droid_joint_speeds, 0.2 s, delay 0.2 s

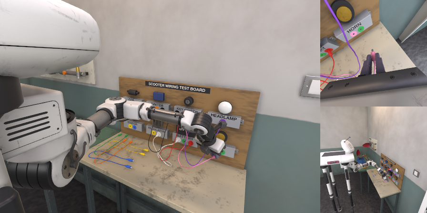R joints -24 92 90 112 -58 -76 -71, 751 -290 154, 54 -21 -81, -37 -93 0, 11. Torso joints 629. Base. Camera 84 -361 563, 84 44 -30, 47 -88 3

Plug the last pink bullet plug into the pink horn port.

[0.22, 0.11, 0.04, -0.50, -0.05, -0.14, -0.32, 1.00, -0.057, 0.000, 0.000, 0.00]
